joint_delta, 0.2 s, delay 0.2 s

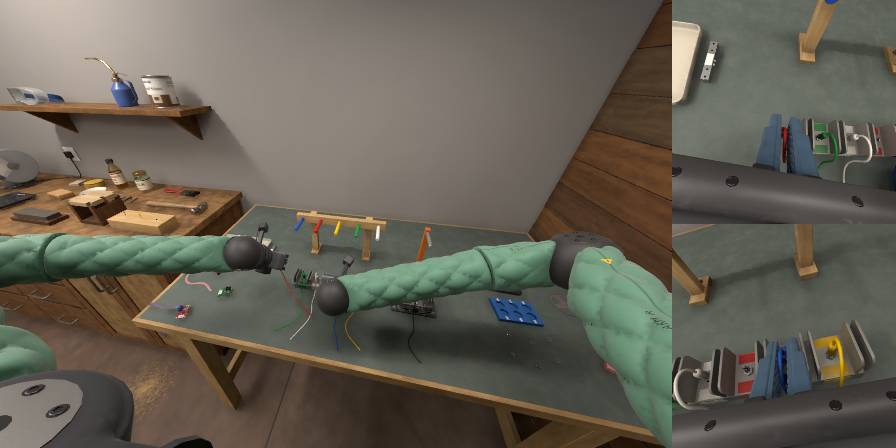R joints 84 9 -110 117 -158 90 110, 644 198 53, 81 13 -58, 16 -99 0, 8. L joints 60 86 -78 140 -149 60 72, 602 405 106, 70 2 -72, 2 -100 0, 8. Torso joints 659. Camera 144 38 618, 78 30 -55, 36 -93 0

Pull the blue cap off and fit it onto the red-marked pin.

R512500505508513504501492 L500501500501500500500492
